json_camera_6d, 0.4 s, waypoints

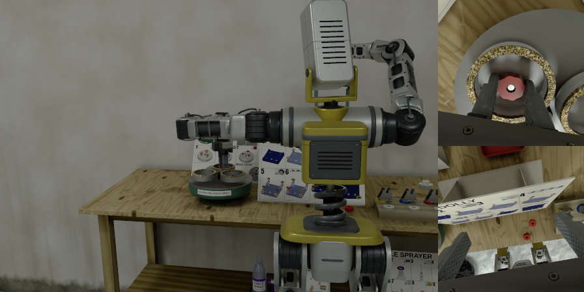R 455 -167 1708, 3 98 22, 99 1 -17, 110. L 19 92 1830, 3 98 21, 37 19 -91, 31. Base. Camera 594, -3 -98 -21
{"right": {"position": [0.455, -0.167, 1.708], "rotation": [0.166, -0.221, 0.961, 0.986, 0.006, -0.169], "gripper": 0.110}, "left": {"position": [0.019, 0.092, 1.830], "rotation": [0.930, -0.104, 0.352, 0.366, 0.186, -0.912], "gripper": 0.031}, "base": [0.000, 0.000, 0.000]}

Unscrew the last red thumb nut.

{"right": {"position": [0.455, -0.167, 1.708], "rotation": [0.166, -0.221, 0.961, 0.986, 0.007, -0.169], "gripper": 0.110}, "left": {"position": [0.020, 0.091, 1.829], "rotation": [0.294, -0.210, 0.932, 0.955, 0.034, -0.294], "gripper": 0.000}, "base": [0.000, 0.000, 0.000]}
